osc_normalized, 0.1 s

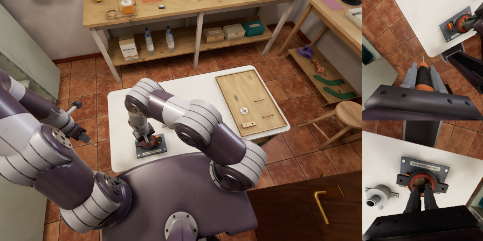R 357 92 118, -1 -1 -100, -40 92 -1, 14. L 350 336 309, 0 0 -100, -66 -75 0, 30. Base. Head -13 63. Camera 7 -11 969, 44 -11 -89, -23 -97 0

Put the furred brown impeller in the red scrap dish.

[-0.002, -0.002, 0.037, 0.000, 0.000, 0.000, 1.00, -0.002, -0.002, 0.001, 0.000, 0.000, 0.000, 1.00, 0.000, 0.000, 0.000, 0.000, 0.000]
